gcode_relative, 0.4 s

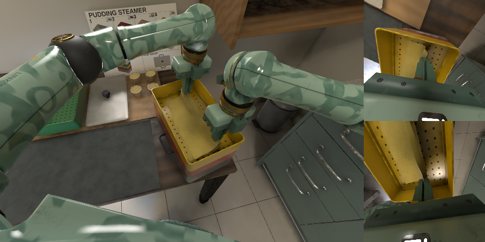R 387 -35 950, -9 10 -99, 59 -80 -14, 2. L 547 86 953, -8 12 -99, 59 -79 -14, 2. Base. Head 12 55. Camera 141 15 1353, 56 12 -82, 21 -98 0

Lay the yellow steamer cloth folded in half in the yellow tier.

T1 G91 G1 X7.7 Y-9.7 Z-16.3 A0.5 B0.1 C0.0 S0.0
T2 G91 G1 X8.0 Y-10.8 Z-17.2 A0.1 B0.2 C0.0 S0.0
